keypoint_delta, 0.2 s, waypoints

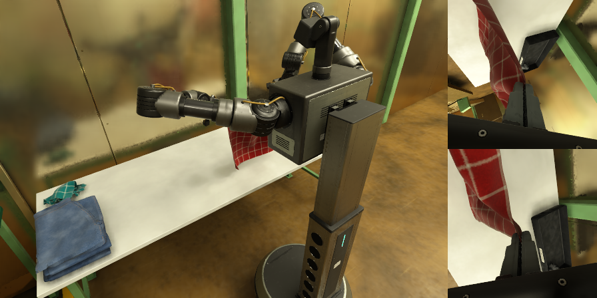R 231 573 1371, -30 82 49, -43 -57 69, 2. L -15 571 1218, 38 58 72, -44 -57 69, 2. Base. Camera 964, -4 54 84, 100 7 0

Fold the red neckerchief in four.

R502501502497498502501503496 L502499502501504497497499503
